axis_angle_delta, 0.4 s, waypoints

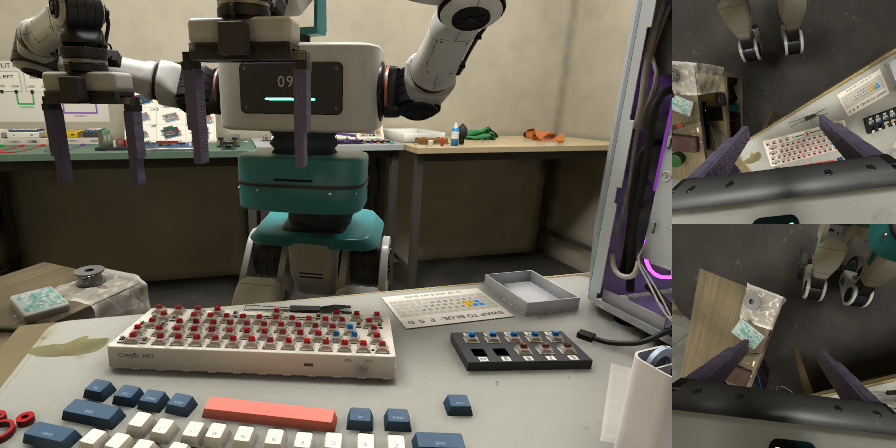R 343 -276 140, 0 0 -100, 0 100 0, 128. L 439 30 196, 0 0 -100, 0 100 0, 128. Base. Camera 995 251 270, -95 -18 -27, -19 98 1

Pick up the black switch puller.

right position: 0.1 0.1 0.0; rotation: -0.84 0.53 -0.11 0.1
left position: 0.0 0.2 -0.1; rotation: -0.94 0.15 0.31 0.1
base: 0.0 0.0 9.8
